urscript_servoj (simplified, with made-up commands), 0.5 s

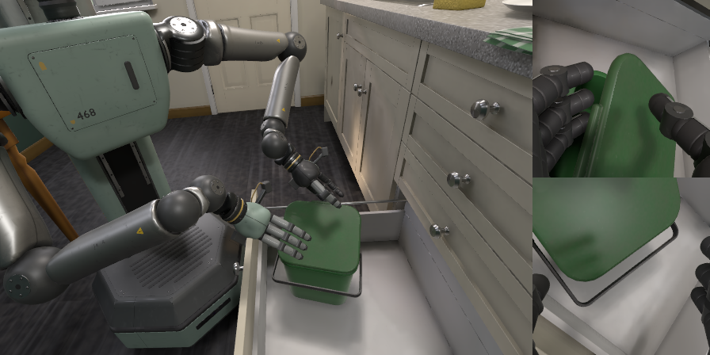R joints 32 8 -55 101 -58 -55 121, 460 170 300, 32 54 -78, 93 -3 36, 120, tips 0 -69 145, 23 68 146, 0 68 147, -23 67 147. L joints 59 77 -120 128 40 -59 -158, 470 377 293, 76 21 -62, 57 -67 47, 44, tips 0 32 145, 23 -30 147, 0 -30 147, -23 -30 146. Torso joints 382. Camera 803 -139 810, -63 52 -57, 69 72 -10
right: servoj([0.5579, 0.1456, -0.9666, 1.7694, -1.0134, -0.9637, 2.1091])
right: rq_move(13)
right: set_thumb([0.000, -0.069, 0.145])
right: set_index([0.023, 0.068, 0.146])
right: set_middle([0.000, 0.068, 0.147])
right: set_ring([-0.023, 0.067, 0.147])
left: servoj([1.0211, 1.3392, -2.0940, 2.2294, 0.6991, -1.0222, -2.7530])
left: rq_move(166)
left: set_thumb([0.000, 0.032, 0.145])
left: set_index([0.023, -0.030, 0.147])
left: set_middle([0.000, -0.030, 0.147])
left: set_ring([-0.023, -0.030, 0.146])
set_torso([0.382])

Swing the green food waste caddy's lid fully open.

right: servoj([0.4394, 0.3617, -0.9025, 2.0133, -0.7653, -1.0480, 2.2058])
right: set_thumb([0.000, -0.070, 0.146])
right: set_ring([-0.023, 0.068, 0.147])
left: servoj([1.1730, 1.4009, -1.9974, 2.3782, 0.3088, -1.0730, -2.7931])
left: rq_move(167)
left: set_thumb([0.000, 0.031, 0.145])
left: set_index([0.023, -0.029, 0.147])
left: set_ring([-0.023, -0.029, 0.146])
